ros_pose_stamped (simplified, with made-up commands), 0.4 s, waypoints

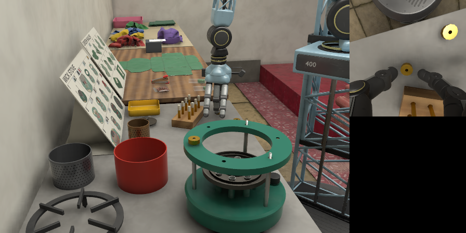R 255 -379 38, 0 0 -100, 86 50 0, 38, tips 0 -31 176, 30 125 157, 0 30 178, -30 124 157. Base. Camera 1301 381 540, -66 -64 -39, -68 73 -3
pose: {position: {x: 0.2545, y: -0.3789, z: 0.0376}, orientation: {x: -0.498, y: -0.867, z: -0.002, w: 0.002}}
gripper: {position: 0.0376}
thumb: {thumb_x: 0.0000, thumb_y: -0.0314, thumb_z: 0.1761}
index: {index_x: 0.0303, index_y: 0.1246, index_z: 0.1569}
middle: {middle_x: 0.0000, middle_y: 0.0296, middle_z: 0.1778}
ring: {ring_x: -0.0303, ring_y: 0.1245, ring_z: 0.1568}
base: {forward: 0.0000, left: 0.0000, turn_left: 0.000}

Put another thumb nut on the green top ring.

pose: {position: {x: 0.2552, y: -0.3783, z: 0.0189}, orientation: {x: -0.500, y: -0.866, z: 0.000, w: 0.000}}
gripper: {position: 0.0381}
thumb: {thumb_x: 0.0000, thumb_y: -0.0313, thumb_z: 0.1762}
middle: {middle_x: 0.0000, middle_y: 0.0295, middle_z: 0.1786}
ring: {ring_x: -0.0303, ring_y: 0.1241, ring_z: 0.1572}
